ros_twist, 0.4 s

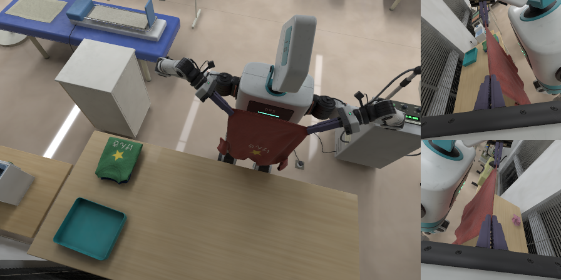R 249 -168 1250, 23 82 -52, 91 2 42, 3. L 244 166 1250, 26 -81 -52, -91 -2 -42, 3. Base. Camera 827 -117 2100, -44 -10 -89, -27 96 2

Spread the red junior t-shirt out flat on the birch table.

right_twist: {linear: {x: 0.009, y: 0.001, z: -0.098}, angular: {x: 0.01, y: -0.01, z: 0.00}}
right_gripper: {position: 0.005}
left_twist: {linear: {x: 0.008, y: 0.001, z: -0.098}, angular: {x: -0.02, y: 0.00, z: -0.01}}
left_gripper: {position: 0.004}
cmd_vel: {linear: {x: 0.000, y: 0.000}, angular: {z: 0.000}}
